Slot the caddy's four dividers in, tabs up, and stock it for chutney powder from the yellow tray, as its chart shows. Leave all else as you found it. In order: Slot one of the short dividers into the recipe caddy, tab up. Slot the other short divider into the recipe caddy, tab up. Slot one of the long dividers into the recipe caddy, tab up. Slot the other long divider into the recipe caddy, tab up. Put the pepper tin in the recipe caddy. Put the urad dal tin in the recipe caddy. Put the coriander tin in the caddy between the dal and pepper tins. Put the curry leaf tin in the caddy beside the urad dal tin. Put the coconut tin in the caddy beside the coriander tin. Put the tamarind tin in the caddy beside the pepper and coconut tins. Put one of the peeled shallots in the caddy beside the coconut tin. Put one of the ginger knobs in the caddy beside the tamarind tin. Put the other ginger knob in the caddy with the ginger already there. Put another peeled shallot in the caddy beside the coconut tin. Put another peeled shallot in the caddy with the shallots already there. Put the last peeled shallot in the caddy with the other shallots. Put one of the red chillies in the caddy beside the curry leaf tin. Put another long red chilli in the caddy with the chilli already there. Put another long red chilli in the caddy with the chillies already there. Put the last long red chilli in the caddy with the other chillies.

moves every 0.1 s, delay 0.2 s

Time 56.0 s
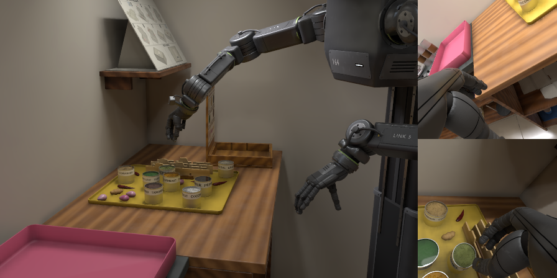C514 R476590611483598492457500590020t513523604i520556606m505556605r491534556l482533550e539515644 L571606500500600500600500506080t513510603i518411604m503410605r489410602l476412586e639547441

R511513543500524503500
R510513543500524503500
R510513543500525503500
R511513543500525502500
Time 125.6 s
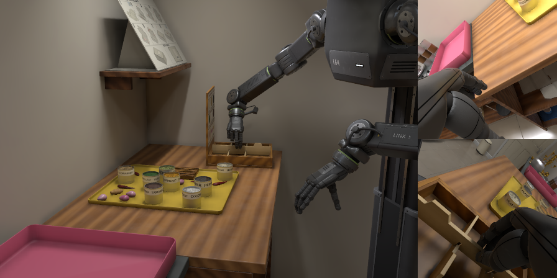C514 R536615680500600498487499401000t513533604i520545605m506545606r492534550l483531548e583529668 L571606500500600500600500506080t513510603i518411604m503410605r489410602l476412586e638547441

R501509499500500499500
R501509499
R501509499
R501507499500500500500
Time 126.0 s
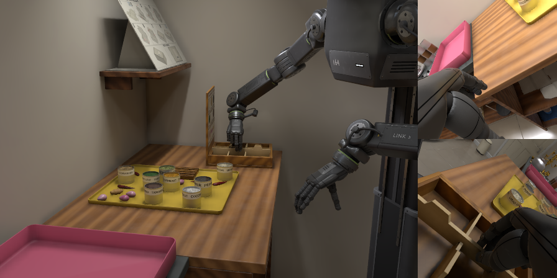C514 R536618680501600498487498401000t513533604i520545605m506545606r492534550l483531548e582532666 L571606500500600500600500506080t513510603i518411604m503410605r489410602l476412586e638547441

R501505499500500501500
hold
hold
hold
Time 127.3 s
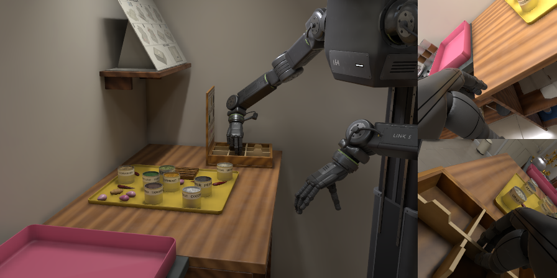C514 R536621680500600498487498401005t512530604i520548606m505548606r492534549l483531548e579535663 L571606500500600500600500506080t513510603i518411604m503410605r489410602l476412586e638547441

R501474499l500501502
R501466499l500501501
R502460499r500500502
R502457499e507451519
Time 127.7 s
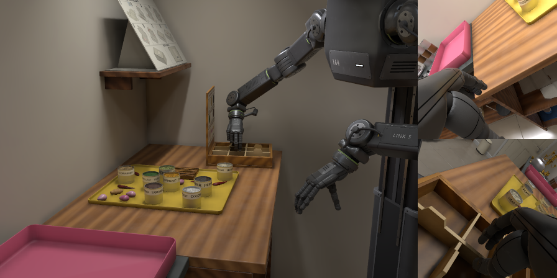C514 R536616680500600498487499401020t512523604i520555606m506556606r492534552l482532549e582531666 L571606500500600500600500506080t513510603i518411604m503410605r489410602l476412586e638547441

R501467498
R500480497r499500502
hold
hold
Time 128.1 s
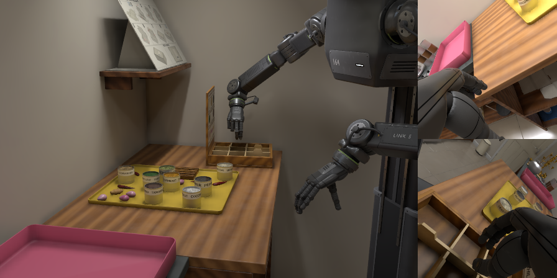C514 R536604680500600499487499401020t512523604i520555606m506556606r492534554l482532550e585518672 L571606500500600500600500506080t513510603i518411604m503410605r489410602l476412586e638547441

hold
R501499499
hold
Rt500497501i499505501m499497498
Rt500487502i498516502m499486488
Rt500475501i495526500m499480472
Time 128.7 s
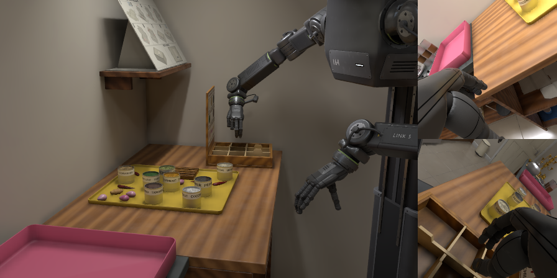C514 R536603680500600498487498401020t512523604i520555606m506556606r491533555l482532550e585515673 L571606500500600500600500506080t513510603i518411604m503410605r489410602l476412586e638547441

Rt500471498i495527497m500486467
Ri495518496m501495474
Rt500489497i496509497m501499486
Rm500498494
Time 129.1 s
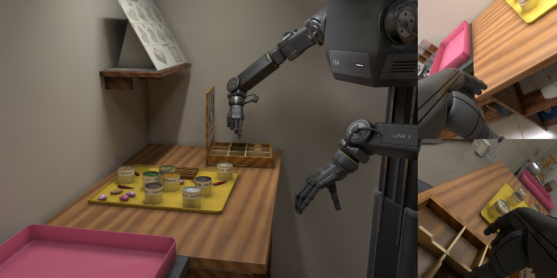C514 R536603680500600498487498401045t512501606i516580607m504537579r491533555l482532550e585515673 L571606500500600500600500506080t513510603i518411604m503410605r489410602l476412586e638547441

Ri499501500m500500495
Rt500499500
R501500496500501499500
R502503489499503497500e504504500
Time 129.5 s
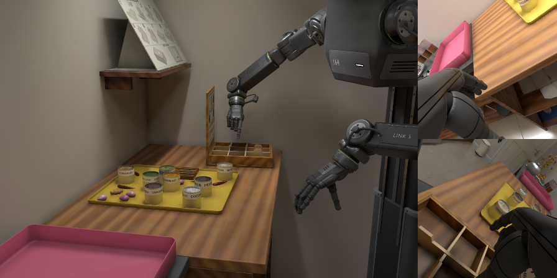C514 R536603680500600498487498401060t512490603i513589604m505536565r491533555l482532550e585515673 L571606500500600500600500506080t513510603i518411604m503410605r489410602l476412586e638547441

R504506478497506494500e509510499
R505509466495510490500e515516497
R505509456494515487500e519522496
R503507448494519485500e525527494
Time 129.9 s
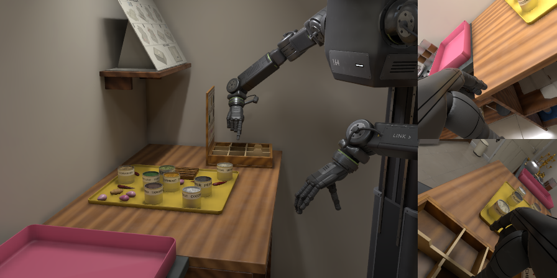C514 R536604677503600497485498401061t512490603i513589604m505537563r491533555l482532550e586516673 L571606500500600500600500506080t513510603i518411604m503410605r489410602l476412586e638547441

R500503444495524484500e530531492
R495496444497528484500e534533489
R491488449499534486500e538534486
R487479458500539488500e541535482
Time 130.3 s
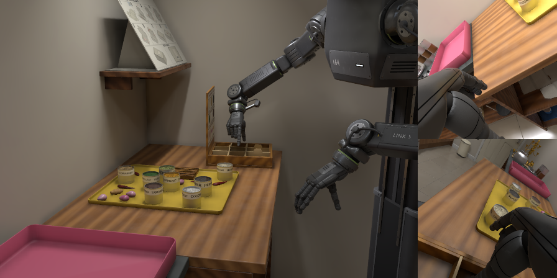C514 R538607662517598489467495406061t512490603i513589604m505537563r491533555l482532550e593524671 L571606500500600500600500506080t513510603i518411604m503410605r489410602l476412586e638547441

R484471469501544490500e543534478
R483465481501548493500e543532476
R484461493500550496500e541529474
R486459503500551499500e539525474
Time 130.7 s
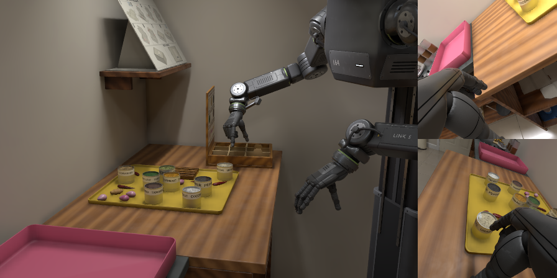C514 R534602648525595481434502425061t512490603i513589604m505537563r491533555l482532550e605534666 L571606500500600500600500506080t513510603i518411604m503410605r489410602l476412586e638547441

R489459511499548502500e535521475
R493461515499544503500e531517477
R497466515498537504500e525513480
R499474513498528504500
